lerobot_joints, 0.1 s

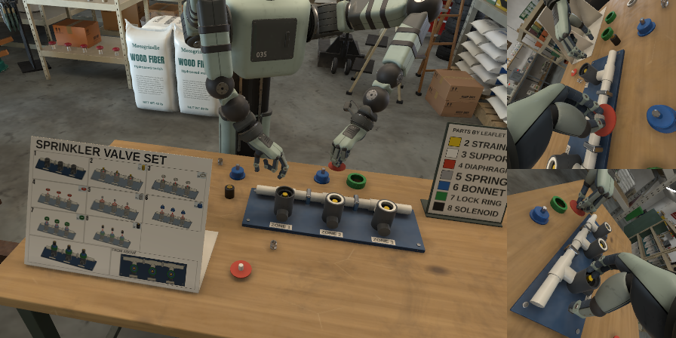R joints 129 6 0 123 -27 14 -59, 432 -115 122, 0 0 -100, 62 78 0, 54, tips 12 6 105, 20 73 105, 5 72 106, -8 34 56. L joints 117 36 33 115 7 -2 -86, 439 100 116, 0 -2 -100, -36 93 -2, 4, tips 12 -30 104, 21 -46 106, 4 -46 105, -9 -36 47. Torso joints 801. Base. Camera 1171 -449 707, -76 30 -58, 33 94 4
{"right_j1.pos": 129.5, "right_j2.pos": 6.4, "right_j3.pos": 0.0, "right_j4.pos": 123.2, "right_j5.pos": -27.1, "right_j6.pos": 14.4, "right_j7.pos": -59.2, "right_grip.pos": 67, "right_thumb_x.pos": 12.4, "right_thumb_y.pos": 6.2, "right_thumb_z.pos": 105.0, "right_index_x.pos": 20.4, "right_index_y.pos": 72.6, "right_index_z.pos": 105.4, "right_middle_x.pos": 5.2, "right_middle_y.pos": 72.4, "right_middle_z.pos": 105.8, "right_ring_x.pos": -8.2, "right_ring_y.pos": 34.1, "right_ring_z.pos": 55.7, "left_j1.pos": 116.6, "left_j2.pos": 35.7, "left_j3.pos": 33.1, "left_j4.pos": 115.4, "left_j5.pos": 7.2, "left_j6.pos": -2.3, "left_j7.pos": -86.3, "left_grip.pos": 4, "left_thumb_x.pos": 12.4, "left_thumb_y.pos": -29.9, "left_thumb_z.pos": 104.5, "left_index_x.pos": 20.7, "left_index_y.pos": -46.2, "left_index_z.pos": 105.9, "left_middle_x.pos": 4.5, "left_middle_y.pos": -46.1, "left_middle_z.pos": 104.7, "left_ring_x.pos": -8.7, "left_ring_y.pos": -35.6, "left_ring_z.pos": 47.5, "t1.pos": 800.8, "forward.pos": 0.0, "left.pos": 0.0, "turn_left.pos": 0.0}

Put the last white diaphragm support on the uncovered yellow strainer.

{"right_j1.pos": 129.4, "right_j2.pos": 13.3, "right_j3.pos": -7.0, "right_j4.pos": 129.4, "right_j5.pos": -31.6, "right_j6.pos": 15.2, "right_j7.pos": -71.2, "right_grip.pos": 67, "right_thumb_x.pos": 12.5, "right_thumb_y.pos": 5.9, "right_thumb_z.pos": 105.0, "right_index_x.pos": 20.4, "right_index_y.pos": 72.8, "right_index_z.pos": 105.4, "right_middle_x.pos": 5.2, "right_middle_y.pos": 72.5, "right_middle_z.pos": 105.8, "right_ring_x.pos": -8.2, "right_ring_y.pos": 34.1, "right_ring_z.pos": 54.9, "left_j1.pos": 117.4, "left_j2.pos": 35.5, "left_j3.pos": 33.3, "left_j4.pos": 105.9, "left_j5.pos": 8.0, "left_j6.pos": -12.0, "left_j7.pos": -87.1, "left_grip.pos": 0, "left_thumb_x.pos": 14.9, "left_thumb_y.pos": -41.5, "left_thumb_z.pos": 100.5, "left_index_x.pos": 18.7, "left_index_y.pos": -39.2, "left_index_z.pos": 102.9, "left_middle_x.pos": 4.4, "left_middle_y.pos": -41.9, "left_middle_z.pos": 102.6, "left_ring_x.pos": -8.7, "left_ring_y.pos": -36.5, "left_ring_z.pos": 46.5, "t1.pos": 800.3, "forward.pos": 0.0, "left.pos": 0.0, "turn_left.pos": 0.0}
